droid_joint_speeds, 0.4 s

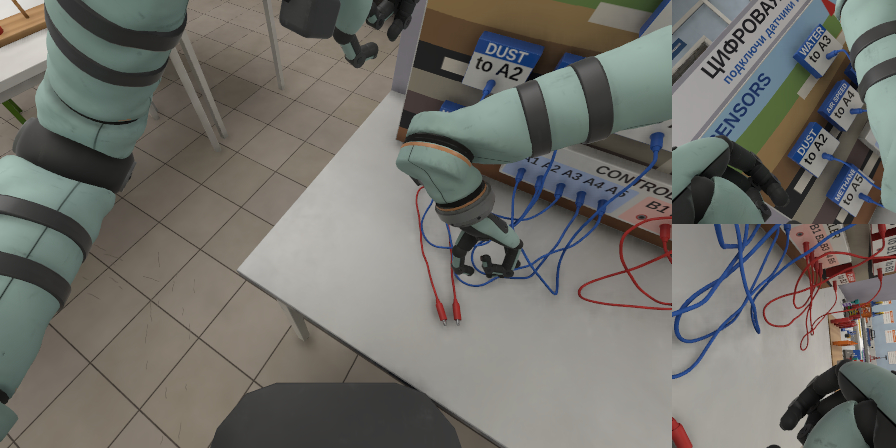R joints 116 53 -111 121 -102 121 -58, 327 -201 116, -50 4 -87, -9 -100 0, 8, tips 15 25 90, 15 54 91, 6 37 62. L joints 87 27 -25 114 -163 117 172, 470 -44 354, 23 -21 -95, -60 73 -31, 6, tips 15 -25 90, 15 -53 92, 6 -36 62. Torso joints 181. Base. Head 0 46. Camera 178 0 503, 52 0 -85, 0 -100 0

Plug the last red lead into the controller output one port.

[-0.10, -0.03, -0.02, -0.01, -0.05, -0.08, 0.07, 0.90, 0.000, 0.000, 0.000, 0.000, 0.000, 0.000, 0.000, 0.000, 0.000, -0.01, 0.00, 0.00, 0.00, 0.00, 0.00, 0.00, 0.91, 0.000, 0.000, 0.000, 0.000, 0.000, 0.000, 0.000, 0.000, 0.000, 0.000, 0.000, 0.000, 0.000, 0.00, 0.00]
